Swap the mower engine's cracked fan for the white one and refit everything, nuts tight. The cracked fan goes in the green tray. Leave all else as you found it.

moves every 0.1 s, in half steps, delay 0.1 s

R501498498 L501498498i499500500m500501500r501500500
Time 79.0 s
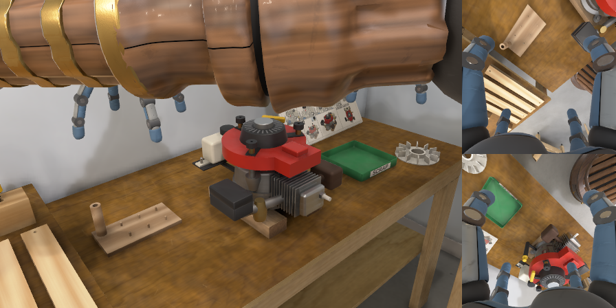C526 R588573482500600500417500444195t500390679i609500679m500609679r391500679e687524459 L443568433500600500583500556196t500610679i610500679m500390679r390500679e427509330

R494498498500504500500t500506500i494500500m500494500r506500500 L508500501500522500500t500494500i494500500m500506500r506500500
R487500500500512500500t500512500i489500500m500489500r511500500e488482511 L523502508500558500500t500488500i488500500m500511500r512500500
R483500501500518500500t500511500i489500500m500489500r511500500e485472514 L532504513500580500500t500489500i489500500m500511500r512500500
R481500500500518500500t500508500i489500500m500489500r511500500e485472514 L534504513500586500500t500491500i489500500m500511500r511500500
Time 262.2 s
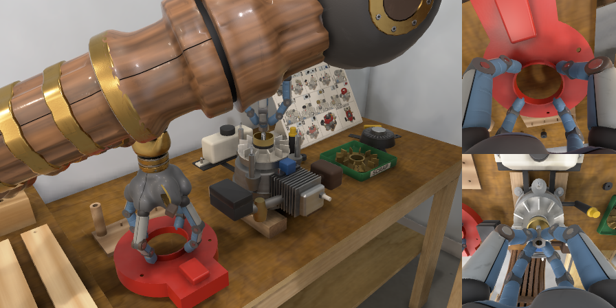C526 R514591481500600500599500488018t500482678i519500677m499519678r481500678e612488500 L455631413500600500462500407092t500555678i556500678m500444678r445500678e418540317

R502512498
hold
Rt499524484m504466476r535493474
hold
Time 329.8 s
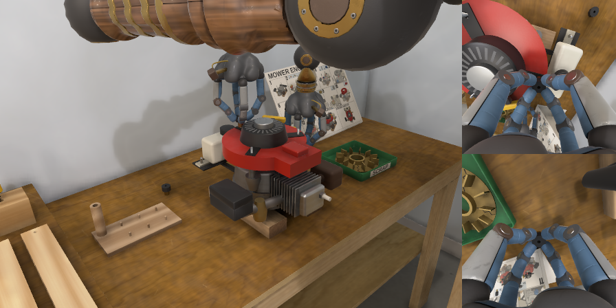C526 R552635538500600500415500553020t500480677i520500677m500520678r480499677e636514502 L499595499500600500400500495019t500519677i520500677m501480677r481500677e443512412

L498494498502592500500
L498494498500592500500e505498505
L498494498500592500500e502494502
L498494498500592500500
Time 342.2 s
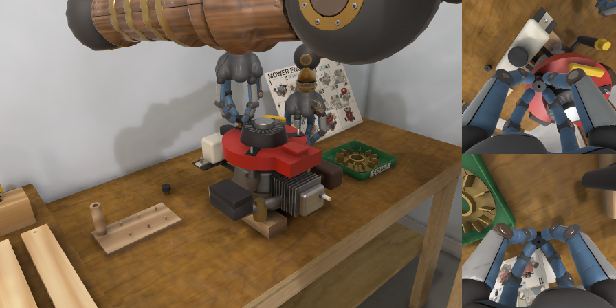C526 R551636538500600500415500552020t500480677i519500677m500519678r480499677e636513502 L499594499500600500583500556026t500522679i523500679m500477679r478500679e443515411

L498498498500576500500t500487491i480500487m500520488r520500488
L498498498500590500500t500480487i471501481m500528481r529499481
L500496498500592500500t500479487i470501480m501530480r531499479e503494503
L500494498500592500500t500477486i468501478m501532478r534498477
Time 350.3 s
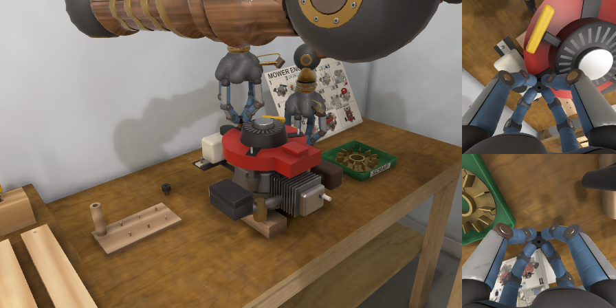C526 R552636538500600500415500553019t500480677i519500677m500519677r480499677e636513502 L499595499499600500571500430019t500519676i519500676m500480676r480500676e443511412

L498494498500592500500e505498505
L498494498500592500500
L498494498500592500500e502496502
L498494498500592500500
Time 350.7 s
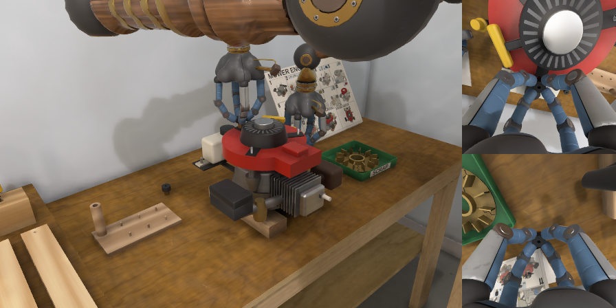C526 R552636538500600500415500552019t500480677i519500677m500519677r480499677e636513502 L499595499500600500508500400019t500519676i519500676m500481676r480500676e443510412

L498494498500592500500e507496508
L498496498500592500500
L498496498502592500500e507498508
L498494498502592500500
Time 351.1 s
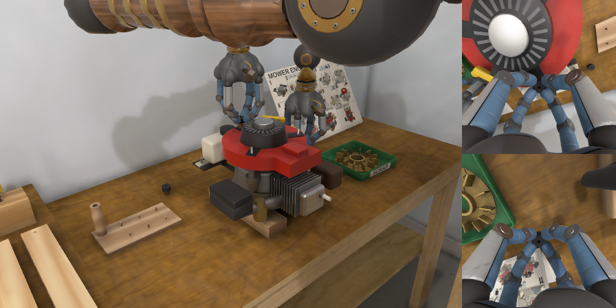C526 R551635538500600500415500552019t500480677i519500677m500519677r480499677e636513502 L499595499500600500441500419019t500519676i519500676m500481676r480500676e443509412

L498494498500592500500t500480487i469502478r531498479e507500508
L498496498500592500500
L498494498502592500500e502498502
L498494498502592500500
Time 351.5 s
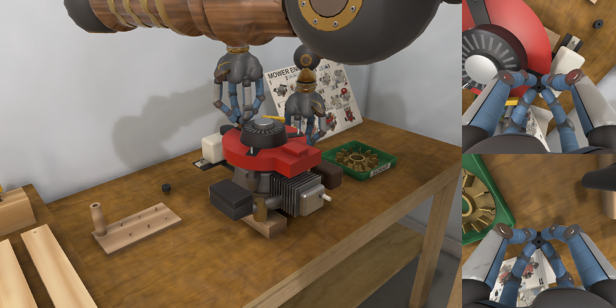C526 R551636538500600500415500552019t500480677i519500677m500519677r480499677e636513502 L499595499500600500403500477019t500519676i519500676m500480676r480500676e443509412

L500494498502592500500e505500505
L500494498502592500500
L500494498502592500500e505498505
L500494498500592500500
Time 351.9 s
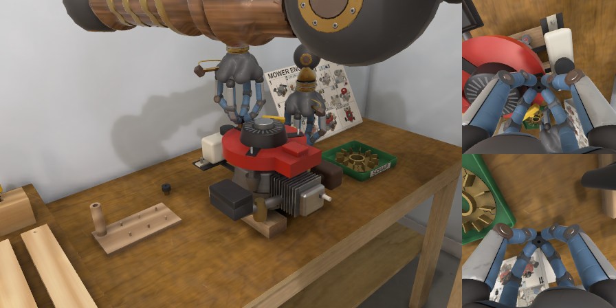C526 R551635538500600500415500552019t500480677i519500677m500519677r480499677e636513502 L499595499500600500411500546019t500519676i519500676m500480676r480500676e443508412

L500494498500594500500m502530480r531496479e503500503
L500494498502594500500t500482489i471503480m503527482r528496481
L500496498502594500500t500481488i470504479m504528481r530495479e505502505
L500494498502592500500t500480487i469505478m504530480r531494478
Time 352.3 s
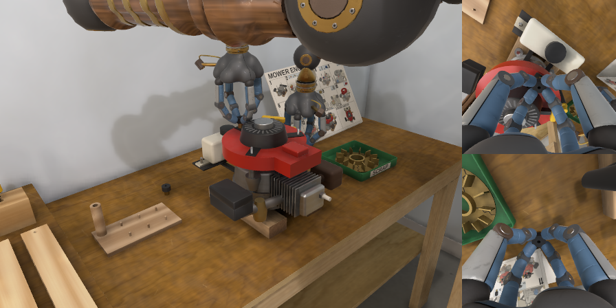C526 R551636538500600500415500552019t500480677i519500677m500519677r480499677e636513502 L499595499500600500463500593020t500519676i519498676m498480676r480501676e443508412

L500494498500592500500m505530480e503500503
L501494496500588500500i470507478r532493478
L503494497500556500500
Lt499480487i470509479m509530480r532490477
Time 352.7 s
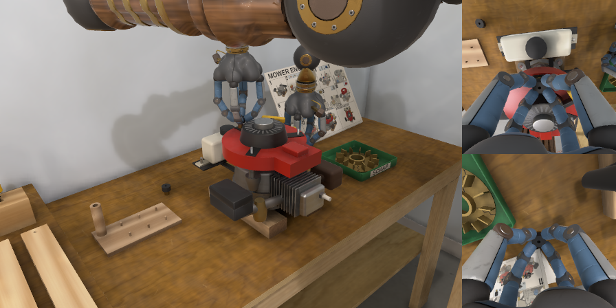C526 R551636538500600500415500552019t500480677i519500677m500519677r480499677e636514502 L499595499500600500530500595019t500519676i518497676m495481676r479503676e443508412

hold
Ri469503479m499464473r531497479 Lt499480487i471511479m511530480r532488477
R501494496 Lt499485491i477504485m504523486r526496484
R501476496 L501492496t500495497i492503496m503508496r509497496
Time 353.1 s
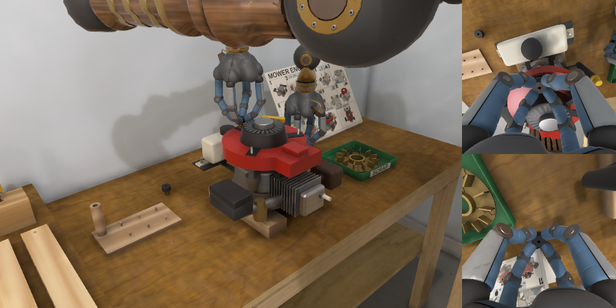C526 R551636538500600500415500552019t500480677i520500677m500519677r480499677e636513502 L499595500500600500537500593019t500519676i518496676m495480676r479504676e443508412

R500452498500498500500 Lt500501500i501500500m500499500r499500500
R505432497500486500500e508466502 L503492497t500501500
R508422493500468500500e512454501 L503488497t500501499i501501499m500499499r499499499e503494503
R512426490500442500500e516458500 L501470496t500501499i500501499e502480502
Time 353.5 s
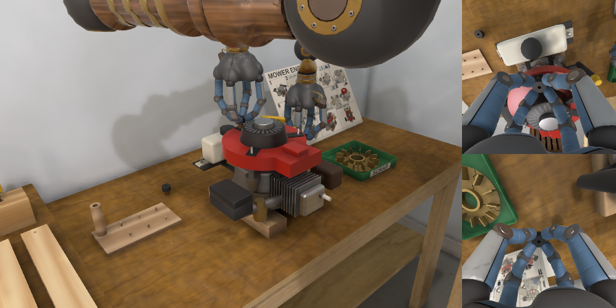C526 R552627538500600500413500549019t500480677i520500677m500519677r480499677e639508503 L499595500500600500538500593024t500522677i520495677m494478677r478504677e443508412

R517436489498424500500e519472498 L499448496r499500500e500474502
R519448488498418500500e521482496 L495432495500498500500t500502501i503501501m502497501r498499501e498472500
R519454490500418500500e519482496 L488420497500488500500t500506502i508503502m504494502r495498502e495464495
R519458490500418500500e519482496 L462432496500462500500t500506502i508503502m504493502r494497502e490464488
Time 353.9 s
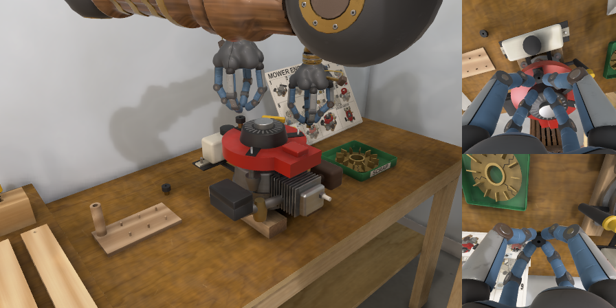C526 R555612536500600500400500498019t500480677i520500677m500519677r480499677e645499502 L499585499500600500538500593025t500523676i520496676m495478676r477503677e443502411

R519458488500416498500e519486496 L436456494500434500500i506502502m503495502e482476478
R519458488500416498500e519488496 L420480493500418500500t500502501m502497501e477492473
R517458487500416500500e519488496 L416494492500412500500i502501501r498499501e479502475
R519458488500416500500e520486494 L418508492500410500500e480506477
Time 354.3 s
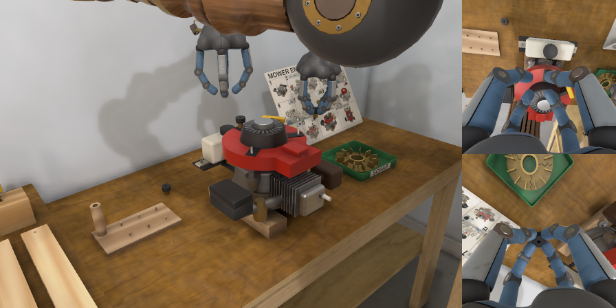C526 R560603534500600500422500438019t500480677i520500677m500519677r480499677e651494500 L487574499500600500494500600038t500529678i528499678m499471678r472501678e438495406

R519458488500416500500e518486494 L424518494500410500500t500501500e483510482
R521458490498418500500e518488494 L428526494500410500500e485514484
R519458490498418500500e517492496 L432536493500410500500e491518486
R519458488500416500500e518490494 L434546494500412500500e492524492
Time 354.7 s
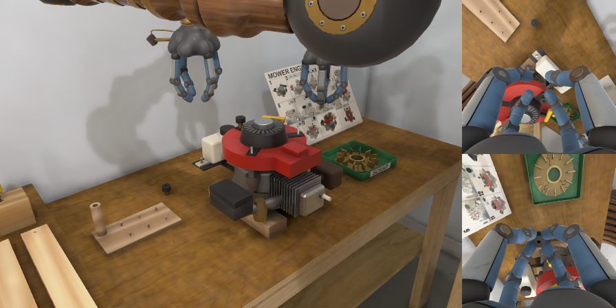C526 R564594532500600500475500403019t500480677i520500677m500519677r480499677e658489498 L469578498501600500431500572039t500530679i529500679m500471679r470500679e433497400

R519458488500416500500e518488494 L438552495500412500500e496532491
R521458488500418498500e518492494 L440556493500410502500e495536495
R519460488500418500500e516490493 L442558493502410502500e497536497
R517462489500422500500e516492493 L442562493502412502500e498536498
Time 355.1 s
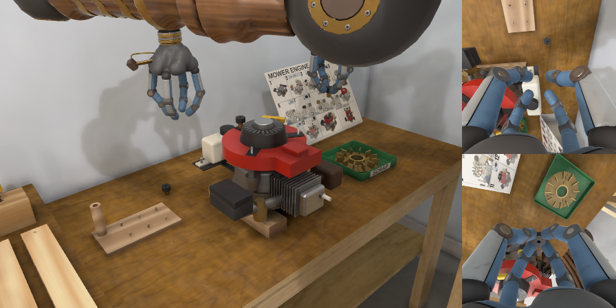C526 R568585530500600500538500408019t500480677i520500677m500519677r480499677e664486496 L455590497500600500401501511040t500530679i529500679m500471679r470500679e431502397

R514466491500434500500e511496496 L444562496502414500500e500538502
R510478494500460500500 L456566496500430500500e507542508
L468568495500452500500e508544508
L482570496502474502500e510548508
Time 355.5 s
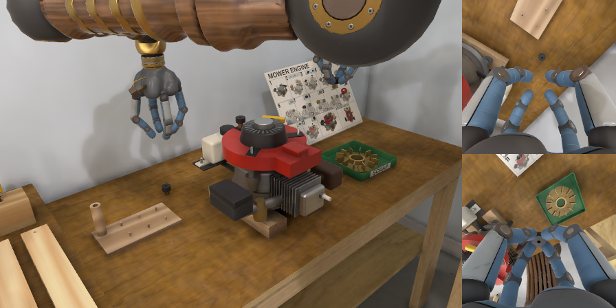C526 R572579528500600500576501435019t500480677i520500677m500519677r480499677e668483494 L443604497500600500413500451040t500530679i529500679m500471679r470500679e430510396

L492568498502490502500e514544511
L501570496e517544518
L503566497e517540516
L500558498502500500500
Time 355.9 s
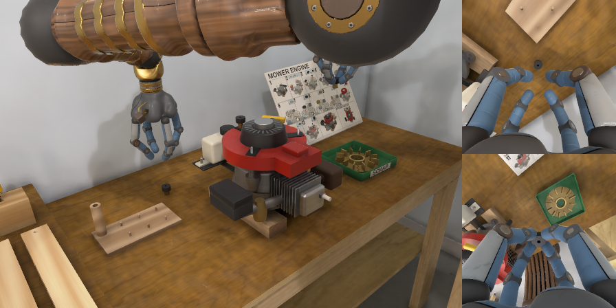C526 R572579528500600500577500436019t500480677i520500677m500519677r480499677e668483494 L441620497500600500420500440040t500530679i529500679m500471679r470500679e432519397

L500546498
L501526496
hold
hold
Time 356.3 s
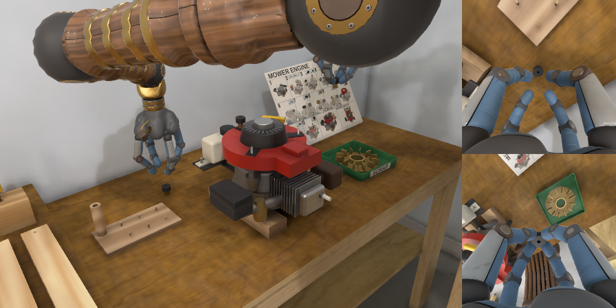C526 R572579528500600500577500436019t500480677i520500677m500519677r480499677e668483494 L441631497500600500420500440040t500530679i529500679m500471679r470500679e434525398

hold
hold
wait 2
L502498500
hold
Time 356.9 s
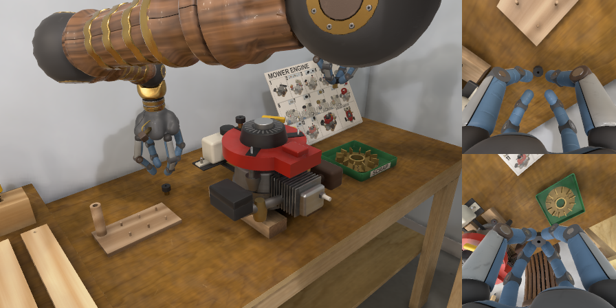C526 R572579528500600500577500436019t500480677i520500677m500519677r480499677e668483494 L441631497500600500420500440040t500530679i529500679m500471679r470500679e434525398

hold
hold
L501522496
R497498493500498500500 L501544496
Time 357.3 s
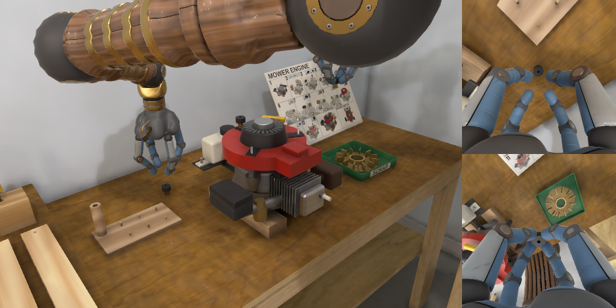C526 R572579528500600500577500436019t500480677i520500677m500519677r480499677e668483494 L441631497500600500420500440040t500530679i529500679m500471679r470500679e434525398

R486496481500492500500 L503552497
R473492463500486500500 L501546496e519526516
R459488442500478500500 L499540496
R448484427500470500500e454492513 L500534498t500498500i497500500m500502500r503500500
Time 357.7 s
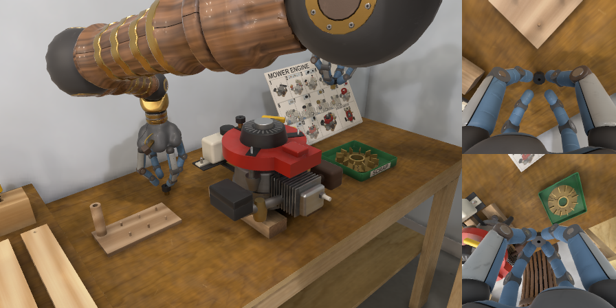C526 R568578524500600500580500440019t500480677i520500677m500519677r480499677e666483495 L441641497500600500420500440040t500530679i529500679m500471679r470500679e437531399

R440484417500468500500e448490513 L501522496t500492500i492500500m500508500r509500500
R437484414500466500500e444496514 L498508498t500488500i488500500m500511500r513500500
R437484414500464500500e437502515 Lt500489500i489500500m500511500r508500500
R437484414500466500500e433500514 Lt500494497i490500495m500510495r511500494
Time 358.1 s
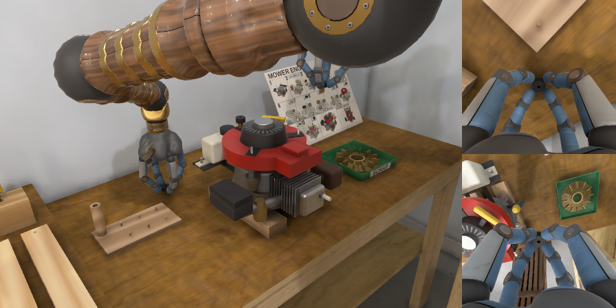C526 R556575507500600500592500462019t500480677i520500677m500519677r480499677e657480497 L441647497500600500420500440027t500523679i523500679m500477679r477500680e438534400

R439486415498466500500e434500512 Lt500487491i477500485m500522486r523500485
R442490420498466500500e434502510 L502498498t500478484i466500475m501534475r535500475
R454510437500474500500 L502488498t500477485i465500475m501534476r535499475
R469532454500482502500 L500476498t500477485i466500475r535499475
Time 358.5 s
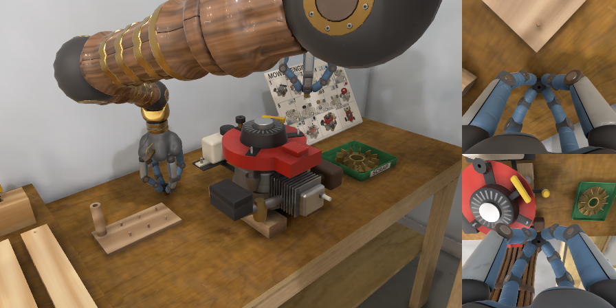C526 R542573489500600500599500487019t500480677i520500677m500519677r480499677e643479499 L441647497500600500420500440020t500520678i519500678m499480678r480501678e438534400

R485550474 L500466498m501533476
R498558491498498500500e484538509 L502458498t500478485
R502554498e486534507 L502458498
R502542498e495526505 L502464498
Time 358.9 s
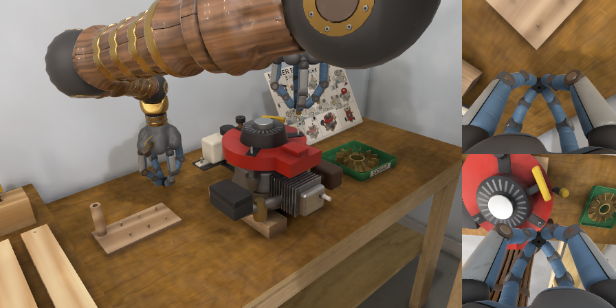C526 R537583483501600500600499496019t500480677i520500677m500519677r480499677e636486501 L441640497500600501420500440019t500519677i519500678m499480678r480501678e436531399

R500522498502500502500e500516502 L500478498
R500504498
hold
hold
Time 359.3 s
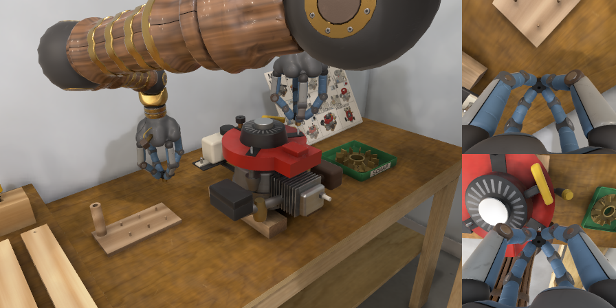C526 R537589484500600500600500496019t500480677i520500677m500519677r480499677e636489502 L441636497500600500420500440019t500519677i519500678m499480678r480501678e435528398

hold
Li466502476m502533476r535498475
R502500498
R504500499
L502498498
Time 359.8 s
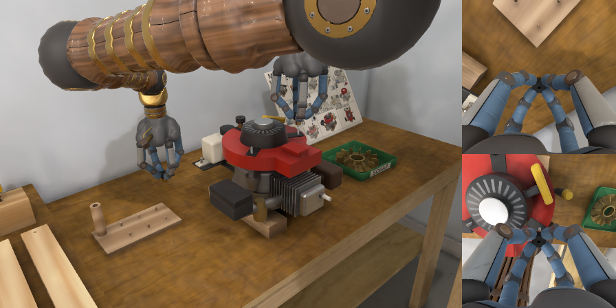C526 R537589484500600500600500496019t500480677i520500677m500519677r480499677e636489502 L441636497500600500420500440019t500519677i519500678m499481678r480501678e435528398

hold
hold
hold
R500506498
R502514498
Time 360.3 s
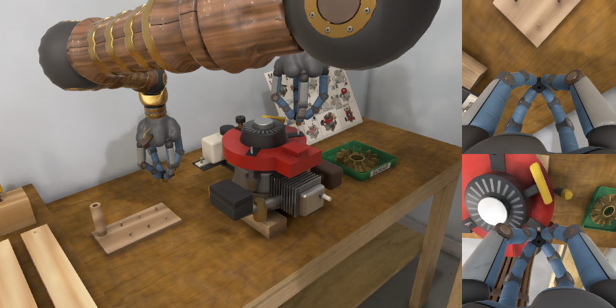C526 R537589484500600500600500496019t500480677i520500677m500519677r480499677e636489502 L441636497500600500420500440019t500519677i519500678m499481678r480500678e435528398

R502516498
R502514500
hold
R500500498
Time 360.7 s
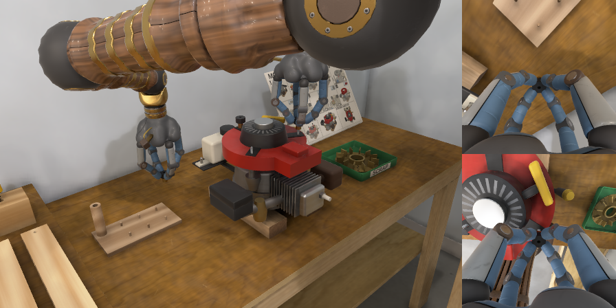C526 R537592484500600500600500496019t500480677i520500677m500519677r480499677e636491502 L441636497500600500420500440019t500519677i519500678m499481678r480500678e435528398

L503496497
hold
L500494498
L500474498
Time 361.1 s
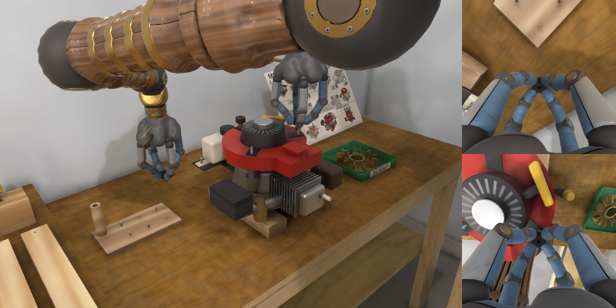C526 R537593484500600500600500496019t500480677i520500677m500519677r480499677e636492502 L441636497500600500420500440019t500519677i519500678m499481678r480500678e435528398

L502448498e497470505
L502426498
L502414498
L500410498
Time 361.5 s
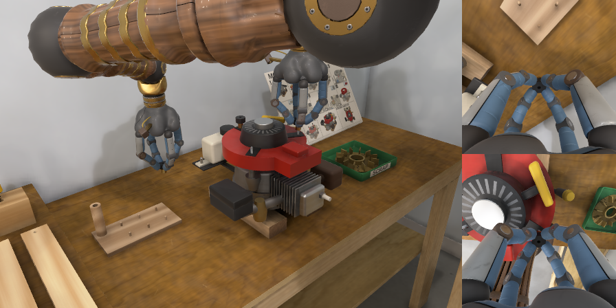C526 R537593484500600500600500496019t500480677i520500677m500519677r480499677e636491502 L441626497500600501420500440019t500519677i519500678m499481678r480500678e432522397

L503410497498496500500e496454501
L521416488498484500500e493452494
L540422476500472500500e488456487
L561436462500456500500e487464483
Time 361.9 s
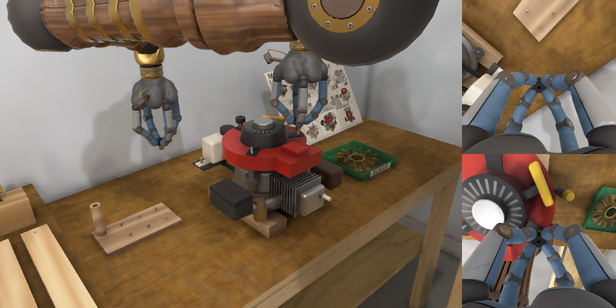C526 R537593484500600500600500496019t500480677i520500677m500519677r480499677e636491502 L443606496499600500423500436019t500519677i519500678m499481677r480500678e429511394

L576446453498444498500e490468488
L585456449498438498500e493468486
L589456448498434498500
L590458446498434498500
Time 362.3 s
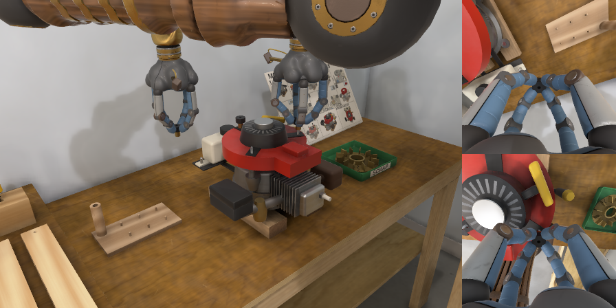C526 R537592484500600500600500496019t500480677i520500677m500519677r480499677e636491502 L458594486499600501454500411019t500519677i519500678m499481677r480500678e426501389

R502498498 L589456448498434498500e500472498
L590456446498434498500e503470503
L592456446498434500500e507472508
L592456446498434498500e510470510
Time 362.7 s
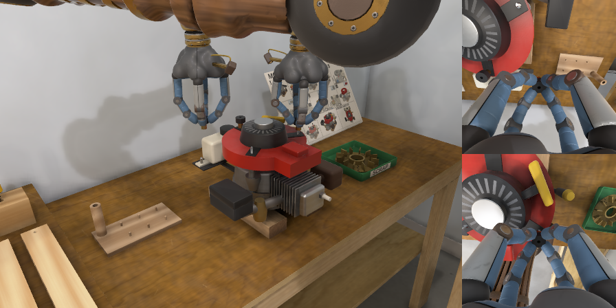C526 R537593484500600500600500496019t500480677i520500677m500519677r480499677e636491502 L478584475499600501503501400019t500519677i519500678m499481677r480500678e425494386

L589456448498434498500
L584466451498436498500
L578486454498442498500
L559512464498458498500e512500521
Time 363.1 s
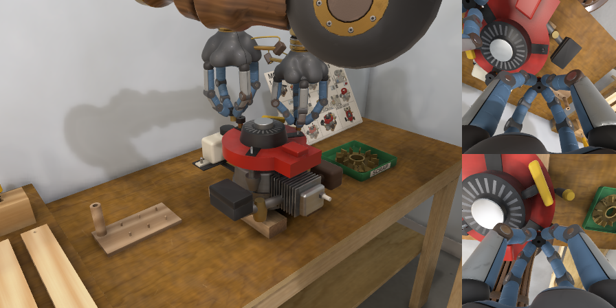C526 R538593484500600500600500496019t500480677i520500677m500519677r480499677e636491502 L496576463499600500551501414019t500519677i519500678m499481677r480500678e427486388

L532542483498478498500e508520520
L512560492e504540517
L503558497500498500500e500538510
L500540498e502526509
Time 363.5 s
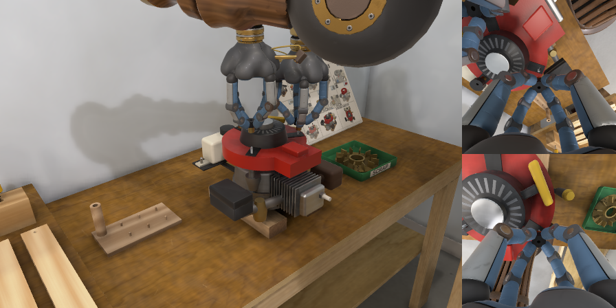C526 R538593484500600500600500496019t500480677i520500677m500519677r480499677e636491502 L505583458500600499568500426019t500519677i519500678m499481677r480500678e429489392

Lt499478486i466502476m503533476r535497475
L503500497
hold
hold
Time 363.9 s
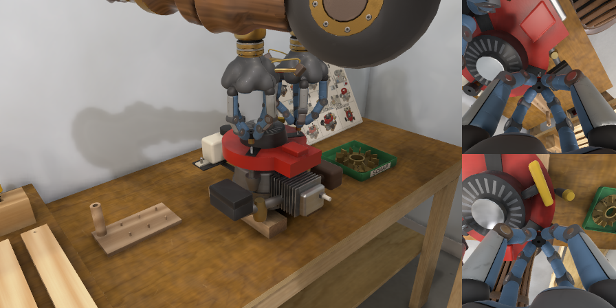C526 R537593484500600500600500496019t500480677i520500677m500519677r480499677e636491502 L505589458499600500568500427019t500519677i519501678m500481677r481500678e429492393

L500508498
L500516498
L502516498
L502512498
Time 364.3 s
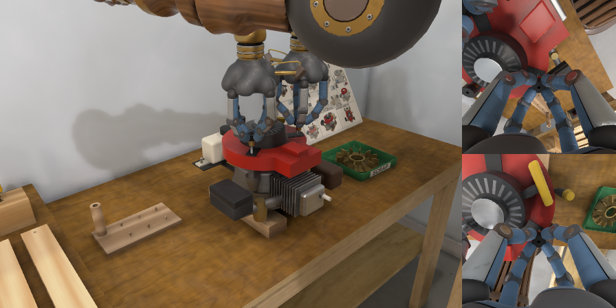C526 R538593484500600500600500496019t500480677i520500677m500519677r480499677e636491502 L505591458499600499568500427019t500519677i519501678m500481677r481500678e429494393

L500506498
hold
hold
hold
